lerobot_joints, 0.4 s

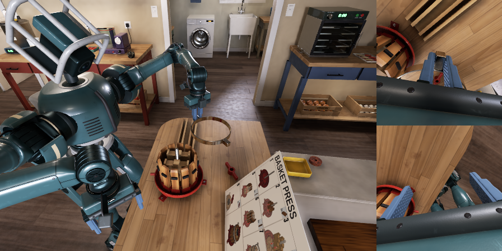R joints 134 61 -125 118 -70 85 85, 385 -272 1003, 1 1 -100, -57 -82 -1, 106. L joints 118 54 -109 110 -74 90 19, 420 243 997, -1 1 -100, 57 82 1, 17. Torso joints 345. Base. Camera 665 -440 1504, -31 73 -61, 93 38 -2
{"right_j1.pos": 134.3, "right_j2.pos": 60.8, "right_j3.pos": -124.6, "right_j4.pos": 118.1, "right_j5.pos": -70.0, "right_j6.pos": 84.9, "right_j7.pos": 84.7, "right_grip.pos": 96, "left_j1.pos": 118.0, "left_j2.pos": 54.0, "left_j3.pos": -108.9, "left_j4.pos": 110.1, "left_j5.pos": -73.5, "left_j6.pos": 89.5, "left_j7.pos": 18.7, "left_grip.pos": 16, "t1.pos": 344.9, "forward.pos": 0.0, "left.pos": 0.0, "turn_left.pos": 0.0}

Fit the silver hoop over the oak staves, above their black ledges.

{"right_j1.pos": 134.2, "right_j2.pos": 60.8, "right_j3.pos": -124.6, "right_j4.pos": 118.2, "right_j5.pos": -70.1, "right_j6.pos": 84.8, "right_j7.pos": 84.7, "right_grip.pos": 96, "left_j1.pos": 117.5, "left_j2.pos": 43.8, "left_j3.pos": -103.2, "left_j4.pos": 113.5, "left_j5.pos": -69.8, "left_j6.pos": 88.6, "left_j7.pos": -2.2, "left_grip.pos": 6, "t1.pos": 346.1, "forward.pos": -0.2, "left.pos": 0.0, "turn_left.pos": 0.0}
